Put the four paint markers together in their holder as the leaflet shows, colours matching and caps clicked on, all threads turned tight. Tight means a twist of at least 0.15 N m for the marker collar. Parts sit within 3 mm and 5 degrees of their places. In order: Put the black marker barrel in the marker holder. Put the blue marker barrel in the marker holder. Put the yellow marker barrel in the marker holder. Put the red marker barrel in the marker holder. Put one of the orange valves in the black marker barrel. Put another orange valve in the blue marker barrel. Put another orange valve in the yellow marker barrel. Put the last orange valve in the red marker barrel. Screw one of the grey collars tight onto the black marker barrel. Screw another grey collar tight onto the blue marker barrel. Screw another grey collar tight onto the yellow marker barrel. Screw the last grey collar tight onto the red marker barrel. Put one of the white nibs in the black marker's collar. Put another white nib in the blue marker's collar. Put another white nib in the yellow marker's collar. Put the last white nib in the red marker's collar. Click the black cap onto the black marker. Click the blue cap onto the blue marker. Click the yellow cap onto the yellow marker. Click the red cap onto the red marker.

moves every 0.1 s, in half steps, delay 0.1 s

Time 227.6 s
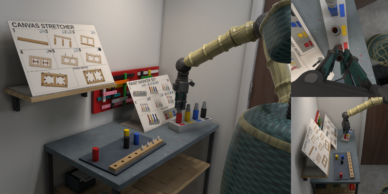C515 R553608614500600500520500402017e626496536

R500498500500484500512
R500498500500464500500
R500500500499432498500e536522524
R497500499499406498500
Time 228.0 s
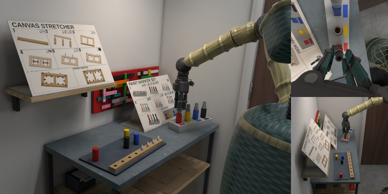C515 R553608614500600500538500408030e630498538

R499500498500394500500e557538539
R499500498498392501500
R499500498498392501500e552544537
R498500501498392501500
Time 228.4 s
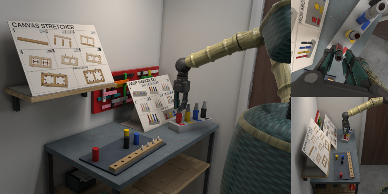C515 R553608614500600500593500462030e642507546

R500500500498392501500e543544532
R499500498500392500500
R499500498500392500500e535544527
R497498499498392501500
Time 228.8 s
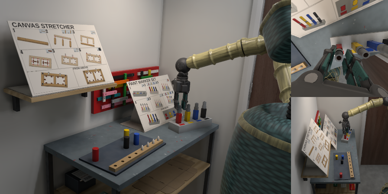C515 R553608614500600500591500541030e650516552

R499500498498392501500e528542525
R499500498500392500500
R499500498500392500500e522538521
R497498499498392501500
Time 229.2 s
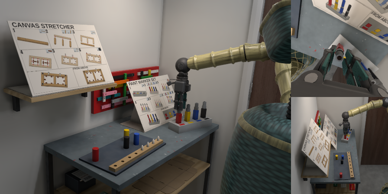C515 R553608614500600500533500595030e656524557

R500500500498392501500e518536518
R500500500500392500500
R499500498500390500500e512532514
R497498497500390500500
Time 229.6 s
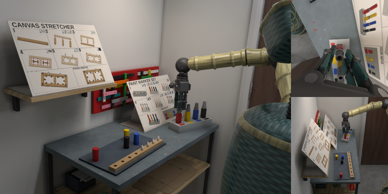C515 R553608614500600500454500589030e659532561

R499500498500394500500e512530513
R499498498498396501500
R500500500498398501500e509528511
R499500498500398500500
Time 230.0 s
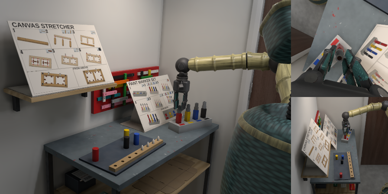C515 R553608614500600500407500538030e661536563

R499500498500396500500e506524510
R499498498500396500500
R500500500500396500500
R499500498500398500470e504522509
